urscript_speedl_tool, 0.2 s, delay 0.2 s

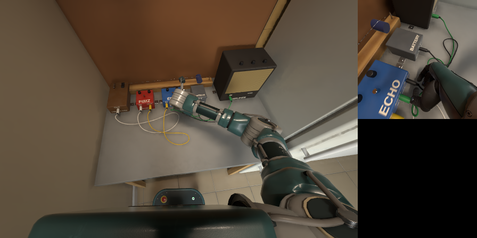R 12 641 461, -44 81 38, 90 42 12, 9, tips 17 30 106, 18 64 108, 6 43 74, -10 40 66, -22 39 59. Base. Head -1 59. Camera 670, 0 86 51, 100 0 0

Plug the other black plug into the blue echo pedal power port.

speedl(in_tool([-0.081, -0.063, -0.188, 0.00, 0.00, 0.00]), a=5)
rq_move(217)
set_thumb([-0.005, -0.030, 0.000])
set_index([-0.005, 0.032, 0.000])
set_middle([0.000, 0.000, 0.000])
set_ring([0.000, 0.000, 0.000])
set_little([0.000, 0.000, 0.000])
set_base([0.000, 0.000, 0.00])
set_head([0.00, 0.00])
